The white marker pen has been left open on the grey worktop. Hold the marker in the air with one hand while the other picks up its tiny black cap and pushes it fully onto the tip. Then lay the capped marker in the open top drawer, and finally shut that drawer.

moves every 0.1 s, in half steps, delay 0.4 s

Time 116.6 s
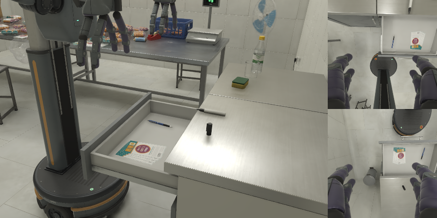C525 R457555453500600500537500593151t522413676i522587676m478587676r478413676e354488480 L502557577500600500462500407151t522588676i522412676m478412676r478588676e499515681

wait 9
Rt500501500i500499500m500499500r500501500 L500502500500498500500t500499500i500501500m500501500r500499500
R505504502498500496500t500509500i500491500m500491500r500509500 L500512500501490502500t500491500i500509500m500509500r500491500
R512508503496498491500t500512500i500488500m500488500r500512500 L499524498502482504500t500488500i500512500m500512500r500488500
R517512504495498487500t500511500i500489500m500489500r500511500 L501534497502474504500t500489500i500511500m500511500r500489500
R519514505493498483500t500508499i500490499m500490499r500510499 L501542497500468504500t500492500i500511500m500511500r500489500
R522514506494496481500t500505500i500489500m500489500r500511500 L500546496500464506500t500495500i500511500m500511500r500489500
R522514506495496483500t500505500i500489500m500489500r500511500 L500544496500464506500t500495500i500511500m500511500r500489500
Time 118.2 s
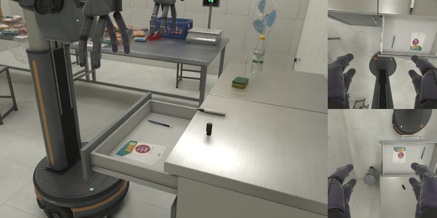C525 R458556453502600499537500593144t522418676i522581677m478581677r478419677e354489480 L502559577499600500467500406144t522582676i522418676m478418676r478582676e499515681

R521516504493498483500t500506500i500488500m500488500r500512500 L501542493500464506500t500494500i500511500m500511500r500489500
R521516504492498482500t500508500i500489500m500489500r500511500 L501540493500466506500t500493500i500511500m500511500r500489500
R521516504492498482500t500508500i500489500m500489500r500511500 L501538493498466505500t500492500i500511500m500511500r500489500
R519516505493496483500t500509500i500488500m500488500r500512500 L502538490498464505500t500492500i500511500m500511500r500488500
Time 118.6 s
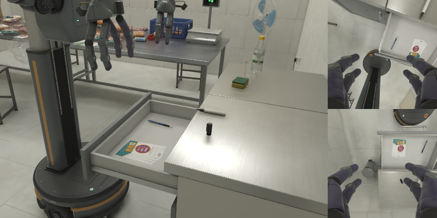C525 R463559454514599495535500594119t522429676i522567676m478567676r478433676e350493479 L502568576495600500492500400119t522571676i522432676m478432676r478568676e499519681

R520516507495496483500t500509500i500488500m500488500r500512500 L504536490498464505500t500491500i500512498m500512498r500488498
R524516505494498481500t500509500i500488500m500488500r500512500 L504534490498464505500t500491500i500512492m500512492r500488492
R523516503492498482500t500509500i500488500m500488500r500512500 L505532487496464506500t500491500i500512486m500512486r500488485
R521516504493498483500t500509500i500488500m500488500r500512500 L505532487496466506500t500491500i500512483m500512483r500488483
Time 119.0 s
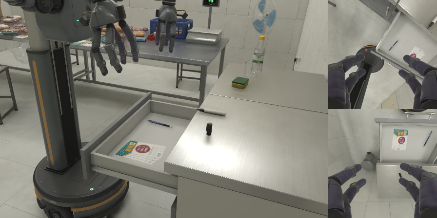C525 R468563454527596490533501594096t522438676i522554676m478554676r478446676e346500477 L502577574490600498519500402097t522562676i522446676m478446676r478554676e500523681

R523514508493496483500t500512500i500488500m500488500r500512500 L505530487496466506500t500489492i500511488m500511488r500489488
R522516506492496482500t500512500i500488500m500488500r500512500 L505528487495464504500t500488487i500510494m500510494r500490494
R521516504494498481500t500512500i500494500m500494500r500506500 L507528486495464504500t500488482i500504498m500504498r500498498
R521516504495498483500t500512500i500495500m500495500r500505500 L508526484495466504500t500488487i500505499m500505499r500496499e500506500
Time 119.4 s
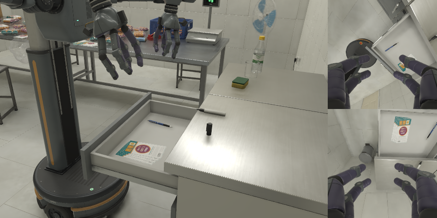C525 R473566455540591486531501595070t522450676i522539676m478539676r478461676e342508476 L503585571487599493545500411069t522551676i522462665m478462665r478537665e500527681

R521516504493498483500i500499500m500499500r500501500 L509526481495466504500t500491492m500503499
R522516506492498482500t500505498i500488497m500488497r500512497 L509524479495464504500t500493498
R524518505492496482500t500503500i500499500m500499500r500501500 L511524480494464502500t500497501i500501500r500499500
R525518507493496483500t500506499i500492498m500492498r500508498 L511524480494466502500t500503503i500506498m500506498r500494498
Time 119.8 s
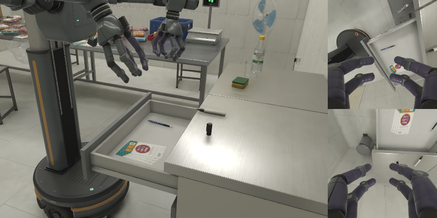C525 R479570456552584483529502596044t522465676i522528676m478528676r478472676e339510477 L504591568486598487567500426043t522535660i522472656m478472656r478528656e500531682

R525520507495498483500t500513497i500485495m500485495r500515495 L513522479493466503500t500498500i500500499m500500501r500499500
R528520505494498481500t500501500i500501500m500501500r500499500 L514520477493464503500i500499500m500499500
R528522505492496482500i500509502m500509502r500491502 L514520477494464502500m500497501
R529520507493496483500t500494502 L515520474494464500500t500499499
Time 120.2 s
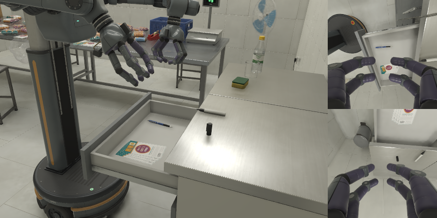C525 R484573457563575479527503596030t522472675i522522675m478522675r478478675e338510477 L507597563487597480585500447033t522527657i522475656m478475656r478526656e500533681

R531522507494498485500 L517518473493464499500
R534524508495498489500 L517516473494466500500
R539524510499500498500 L518516471494466500500
R542524508503500507500 L520516470493464499500
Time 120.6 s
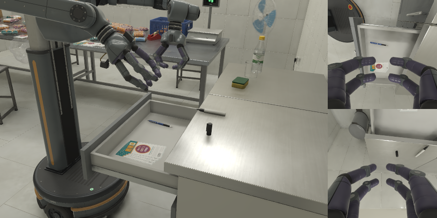C525 R491577458572565478526505597027t522476675i522522675m478522675r478478675e339513476 L510601558492596473596501472030t522525656i522475656m478475656r478524656e499535681

R544526507505500511500 L521516467493464499500
R543526510505502511500 L521514467493464499500
R543524510505502511500 L523514467493464499500
R544524512505500511500 L525512468492466497500
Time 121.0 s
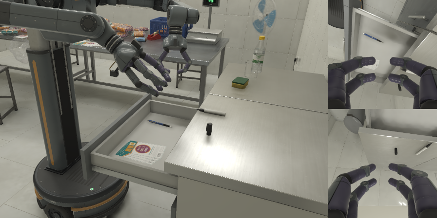C525 R499583460576562478525505597031t522475676i522526676m478526676r478474676e343526474 L514605551499595467600500498031t522525656i522475656m478475656r478525656e500537678

R544526512502500510500 L527514465494466496500
R544526512502500510500 L526512463494464496500
R543526510504500509500 L528512462494464496500e501492461
R543526510504502509500 L529512462494464496500
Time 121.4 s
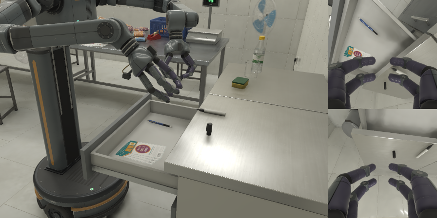C525 R508588462570569480524503597032t522475676i522526676m478526676r478474676e355550474 L519608543509593464597500526031t522525656i522475656m478475656r478525656e500538673

R544526512502502510500 L530510459494464496500
R544526512502500510500 L530512459494466496500
R545524509504500509500 L534512457495466493500
R543526510504500509500 L534512457495464493500
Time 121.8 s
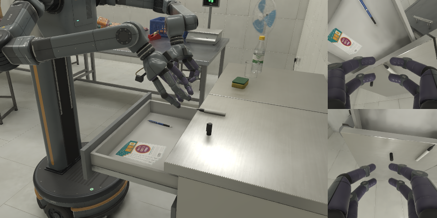C525 R518595464564574482524502597032t522475676i522526676m478526676r478474676e369561476 L526611535521591464586500551031t522525656i522475656m478475656r478525656e500538665

R544526512504500509500 L535510455495464493500
R541524511504502509500 L537510454496466495500
R539522510504500509500 L534510457498468494500
R534520509501500508500 L532508463498470494500
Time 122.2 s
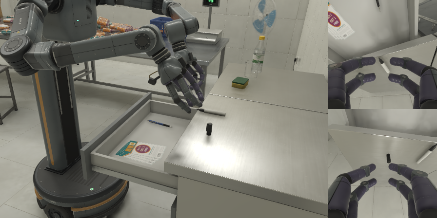C525 R528601466558580485524501597032t522475676i522526676m478526676r478474676e383566480 L534614526533589468569500572031t522525656i522475656m478475656r478525656e499538653

R529514507500500506500 L525506468498478494500
R520510507502500504500 L519504477498484494500
R510506502 L509500490498490496500
L501498497
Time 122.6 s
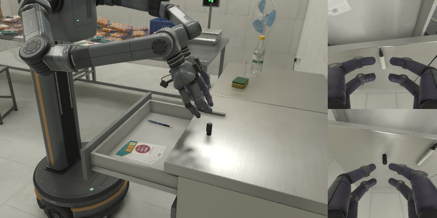C525 R537606469552584487524500597032t522475676i522526676m478526676r478474676e396567484 L542616517543587476549500587031t522525656i522475656m478475656r478525656e495539637

L500498500
hold
L504502500
L527518493499498498500
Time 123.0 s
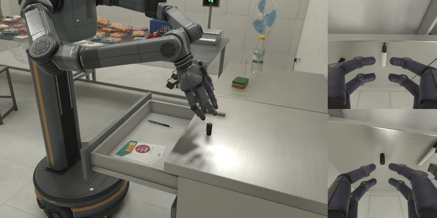C525 R541609469550586488524500597032t522475676i522526676m478526676r478474676e403567487 L545617512547586480539500592031t522525656i522475656m478475656r478525656e491539627

L552536485
L559546480499498498500
L555548481499498498500
L532538489
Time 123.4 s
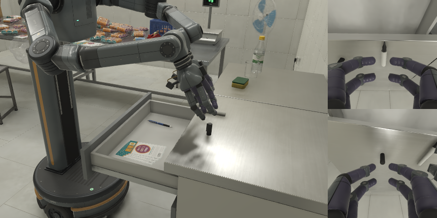C525 R540609469550586488524500597032t522475676i522526676m478526676r478474676e402567487 L547618512548586480539500592031t522525656i522475656m478475656r478525656e491540627

L509524496
L500514500
L501512502
hold
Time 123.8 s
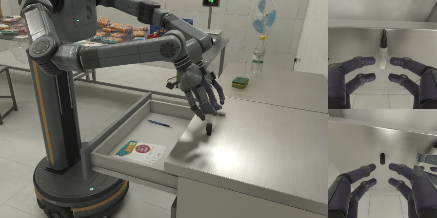C525 R541609469550586488524500597032t522475676i522526676m478526676r478474676e402567487 L559627509548586481537500593031t522525656i522475656m478475656r478525656e483545615

R500500500
hold
hold
L500504500
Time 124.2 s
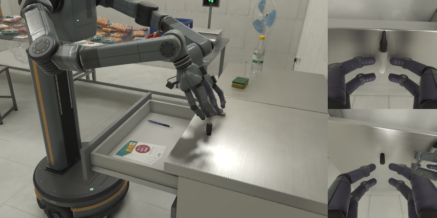C525 R540608469550585488524500597032t522475676i522526676m478526676r478474676e402567487 L559631509549585481537500593031t522525656i522475656m478475656r478525656e480547613

L500508500
Li500499501
hold
Lt500500501
hold
Lt500496501i500503501m500504500r500496500
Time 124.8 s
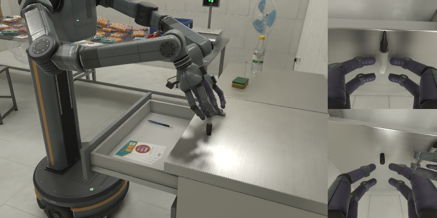C525 R540608470550585488524500597032t522475676i522526676m478526676r478474676e402567487 L559631508549585481537500593030t522525655i522475655m478475656r478525656e480547612

L500506500t500489500i500511501m500511500r500489500
L500504500t500495498i500508497m500508496r500492497
L503504501t500491495i500516492m500516491r500484492
L503502503t500488492i500520487m500520487r500480487
Lt500491496i500513494m500512495r500488494
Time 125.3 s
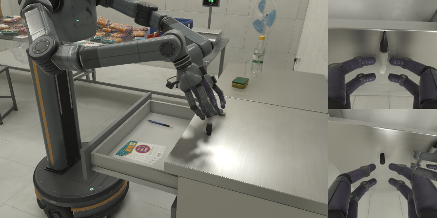C525 R540608470550585488524500597032t522475676i522526676m478526676r478474676e402567487 L559631508549585481537500593027t522523656i522476655m478477656r478523656e480547612

Lt500494499i500508498m500501502r500499501
Lt500496499i500506498m500499503r500501502
hold
R502502499 L500500500m500499501r500501501
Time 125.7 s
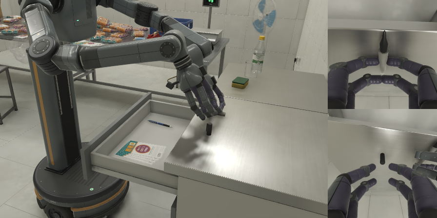C525 R540609469550586488524500597032t522475676i522526676m478526676r478474676e402567487 L559631508549585481537500593012t522516653i522485653m478492648r478507649e480547612

R508508499 L500492500i500507497
R514514498 L500480500t500492497i500511496m500504499r500496499
R520522496 L500466500e513492514
R523526497 L495456504
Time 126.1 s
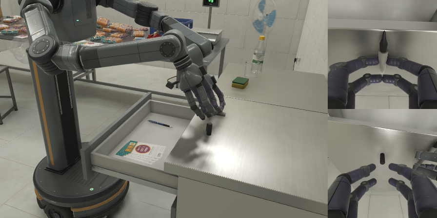C525 R540608469550585488524500597032t522475676i522526676m478526676r478474676e402567487 L559631508549585481537500593013t522516654i522484654m478491651r478509651e480547612

R521532498 L482454514504498509500
R517534499 L468458522509500520500t500492496i500513494m500504498r500495498
R508532499 L460464523510500524500t500491495i500515492m500506497r500493497
R502526499 L461472525510500524500t500489494i500517491m500508495r500491495
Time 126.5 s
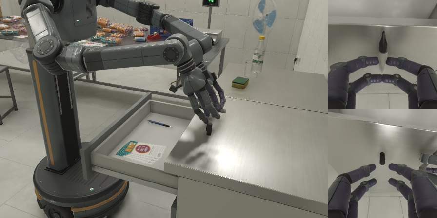C525 R544612469550586488524500597032t522475676i522526676m478526676r478474676e405567488 L559626508549585480537500593012t522515655i522484655m478492652r478508652e482546614

R500520500 L463478520509500522500t500488493i500519489m500510494r500490494
R500516500 L471482519508500518500t500486492i500521487m500513492r500488492
L483490511505500511500t500485491i500523486m500514492r500487491
R500502500
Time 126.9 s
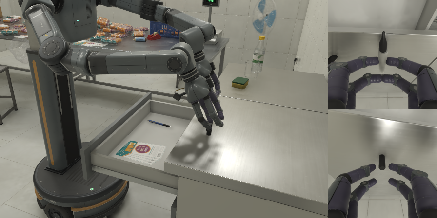C525 R547620468550586488524500597032t522475676i522526676m478526676r478474676e409569491 L552617513538592485537500593012t522515655i522484655m478492652r478508652e486542619

L498500501t500487492i500521487m500511493r500488492
Lt500491495i500517491m500506497r500493496
Rt500503500i500497500m500497500r500503500 Lt500494497i500512494m500502499r500498499
Rt500511500i500489500m500489500r500511500
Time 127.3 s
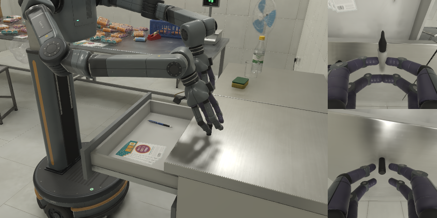C525 R547622468550586488524500597032t522475676i522526676m478526676r478474676e409570491 L546614516528595489537500593011t522514655i522484655m478493651r478507652e487541621

Rt500511500i500489500m500489500r500511500
Rt500505498i500491497m500491497r500509497
R500500500t500499500i500501500m500498500r500502500
Rt500506498i500492497m500493498r500507498
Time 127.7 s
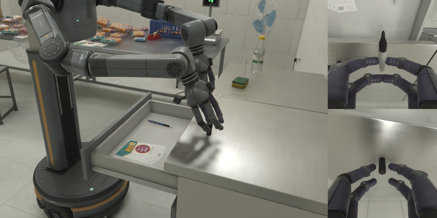C525 R547622468550585488524500597029t522476676i522524676m478524676r478476676e409570491 L546614516528596490537499593012t522515656i522484656m478493652r478508652e487541621

Rt500517494i500480492m500481492r500519492
Rt500525489i500467484m500469484r500531484
Rt500524488i500465482m500473485r500527485
Rt500522489i500467483m500477487r500523487
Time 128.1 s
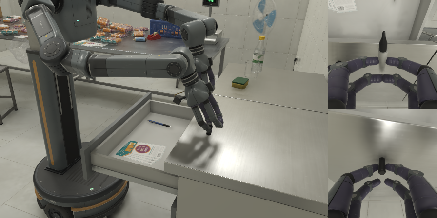C525 R547622468550586488524500597016t522482675i522517675m478515675r478485675e409570491 L546614516528596490537499593012t522515656i522484656m478492652r478508652e487541621

Rt500520490i500470485m500479489r500521489
Rt500519491i500472487m500481490r500519490
Rt500518492i500473488m500482491r500518491
Ri500474489m500483492r500517492
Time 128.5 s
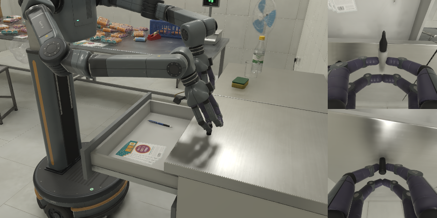C525 R547622468550585488524500597010t522486675i522516675m478507672r478493672e409570491 L546614516528596490537499593012t522515656i522484656m478492652r478508652e487541621

Rt500517492m500484492r500516492
R501498502t500516493i500476490m500485493r500515493 L498500501499498503500
R501490502i500477490m500486493r500514493 L492504501499494507500
R500478500t500515494m500487494r500513494 L482508503497490514500
R499460498i500478491m500488494r500512494 L474512505497486523500
R496446502t500514494i500479491 L471514508496482528500
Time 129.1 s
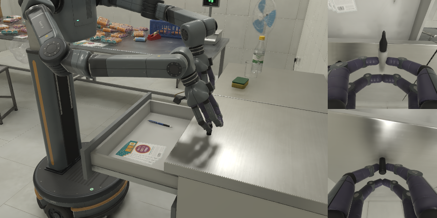C525 R547622468550585488524500597011t522486675i522516675m478507672r478493672e409570491 L546614516528596490537499593012t522515656i522484656m478492652r478508652e487541621

R483432511499496498500i500480492m500489495r500511495 L466516508495482528500
R465426519498490496500t500513494i500481492m500490495r500510495 L466516506495482528500
R443436528497484493500i500482493m500491496r500509496 L466514506495480530500t500492495m500504498r500496497
R427452537498478490500t500512495 L466514506495480530500t500493496m500503499r500497498
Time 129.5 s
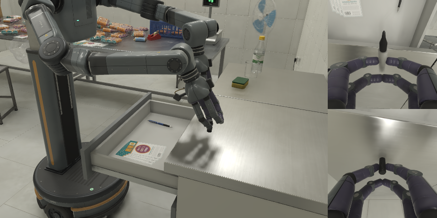C525 R547618468550585488524500597011t522485676i522516675m478507672r478493672e409568491 L543616517518598490530505595012t522515656i522484656m478492652r478508652e486542620

R421462540498476490500 L466516506495482528500
R421460540498474490500 L466518508495482528500t500492495m500504498r500496497
R422460541498474490500 L469518509493480529500t500493496m500503499r500497499
R424462545497476488500 L467516509493480531500
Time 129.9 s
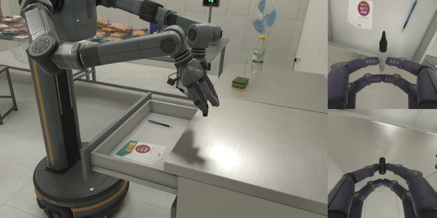C525 R540603472554583490517501598011t522485675i522516675m478507672r478493672e400566485 L535620518498599487513513598012t522515656i522484656m478492652r478508652e486545619

R427466553497476488500 L466516508495482530500t500491495i500514493m500505498r500494497
R433468563498474490500 L466518506495482528500t500493496i500512495m500503499r500496498
R444476573498474490500 L466518508495482528500
R454482582498476490500 L467518509495482530500t500492495i500513493m500504497r500496497
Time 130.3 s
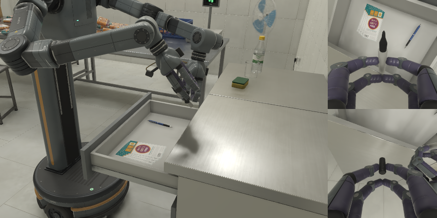C525 R523594481562578498500503600011t522485676i522516676m478507673r478493673e379564478 L527623519479596481495518598012t522515656i522484656m478493652r478508652e486551622

R460484586498476490500 L469516509495482528500t500493496i500512494m500503498r500497498
R463486587498476490500i500483493m500492496r500508496 L472516505495484524500
R463488587498476490500 L478512505497488519500
R465496582498478490500 L484508503497492514500
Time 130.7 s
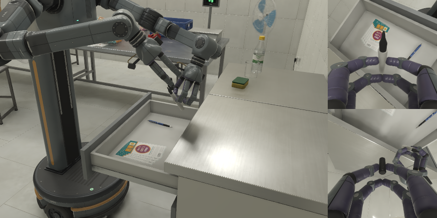C525 R509587495568573507482507598011t522485676i522516676m478507673r478493673e361557475 L518627520462589474477518596012t522515656i522484656m478492653r478508653e485557626

R484520559499484492500 L490504502497494508500
R502544532 L498500501499498503500
R514548512500496500500
R514538503
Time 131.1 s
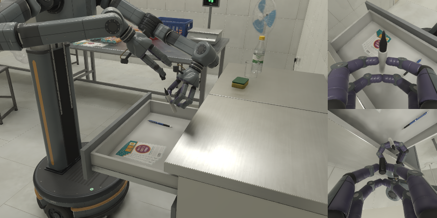C525 R501583514572568517467512594011t522485676i522516676m478507673r478493673e352549474 L512630522450580466463516592012t522515656i522484656m478492652r478508652e484564630

R507520501
R500504500
hold
hold
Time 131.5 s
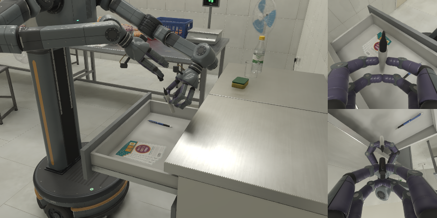C525 R500590523573565522460514591011t522485676i522516676m478507672r478493672e352552475 L511630522448577464460515591012t522515656i522484656m478492652r478508652e484565631

R500508500500500496500
R502518499501500491500
R504526500
R509530501 L498500501
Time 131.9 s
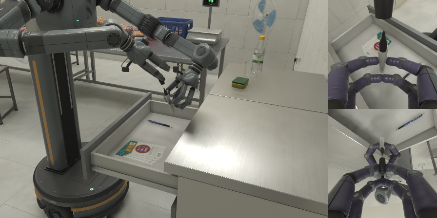C525 R501593523572565522460514590011t522485676i522516676m478507672r478493672e352554475 L511630522448577464460515591012t522515656i522484656m478492652r478508652e484565631

R511530500
R511530500
R511526500
R510522502
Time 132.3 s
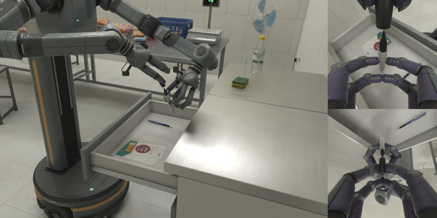C525 R501596523575562522460515590011t522485676i522516676m478507672r478493672e351555476 L511630522448577464460515591012t522515656i522484656m478492652r478508652e484565631

R506520500
R506516500
R504512500
R504512500i500482493m500491496r500509496 Lt500491495i500514492m500505497r500494497
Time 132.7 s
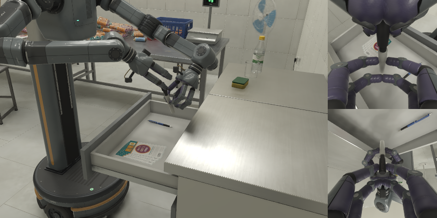C525 R504603523575562523460515590011t522485676i522516676m478507672r478493672e353560477 L511630522448577464460515591012t522515656i522484656m478492652r478508652e484566631

R504514500 Lt500490494i500517490m500507496r500492496
Lt500488492i500519488m500509494r500490494
R502512499 Lt500487492i500521487m500511493r500488493
R502510499 Lt500486490i500523485m500513492r500487491
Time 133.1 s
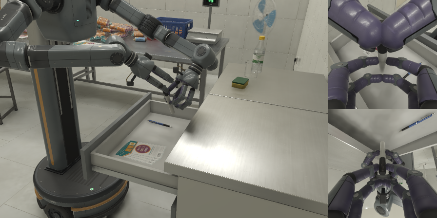C525 R505606523575562522460515590011t522485675i522516675m478507672r478493672e354562478 L511631522448578464460515591012t522515656i522484656m478492652r478508652e484566631

Lt500485490i500524484m500514491r500486491
hold
R500506500
R498498501
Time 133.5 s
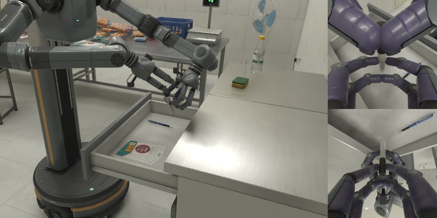C525 R506607523575562522460515591011t522485675i522516675m478507672r478493672e354563478 L511631522448578465460515591011t522514656i522484656m478493652r478507652e484566631

R494490500
R494488500
R496488502
R498490501 Lt500489493i500519488m500509495r500491494
Li500520488
Lt500487492i500522486m500512493r500488492
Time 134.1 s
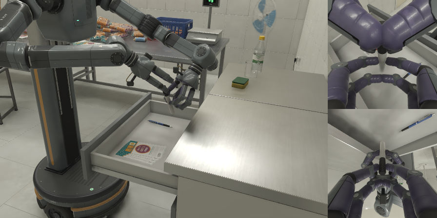C525 R505606523575563522460515591011t522485676i522516675m478507672r478493672e354562478 L511631522448577464460515591011t522514656i522484656m478493652r478507652e484566631

Lt500486491i500524485m500513492r500486491
Rt500509496i500487495m500494497r500506497
R500500500t500503499i500496499m500498499r500502499
R501504502t500499500i500501500m500501500r500499500
